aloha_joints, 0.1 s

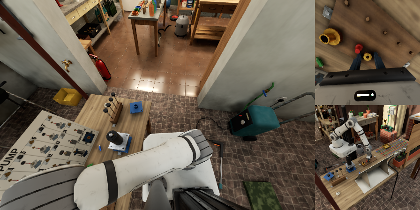R joints -109 51 105 0 25 -8, -109 494 24, 0 0 -100, -89 -45 0, 38. Torso joints 532. Base. Camera -9 146 788, 52 -3 -85, -5 -100 0
[-1.901, 0.882, 1.824, 0.000, 0.437, -0.132, 0.34, 0.532, 0.000, 0.000, 0.000]

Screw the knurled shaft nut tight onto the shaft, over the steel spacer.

[-1.901, 0.881, 1.825, -0.001, 0.439, -0.131, 0.29, 0.532, 0.000, 0.000, 0.000]
